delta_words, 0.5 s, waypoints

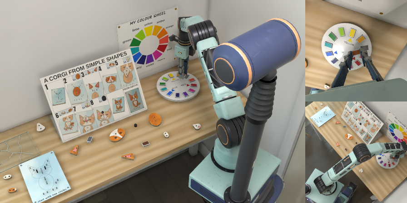R 124 1245 1474, -1 100 -1, 50 1 87, 29. Base. Camera 1314, -2 70 71, 100 2 0

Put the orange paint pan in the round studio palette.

R right 17 down 18 away 33 tipaway 1 cw 5 close 5
